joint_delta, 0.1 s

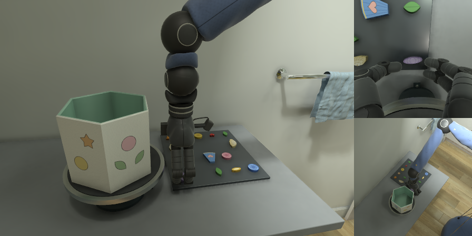R joints 93 26 -125 99 -56 -3 7, 729 -133 30, 0 -1 -100, -90 44 0, 49, tips 0 -37 159, 15 35 161, -15 35 161. Torso joints 821. Camera 346 129 408, 76 -50 -42, -54 -84 2

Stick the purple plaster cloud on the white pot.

R485501505492501490493499t500500500i500500500m500500500 T502
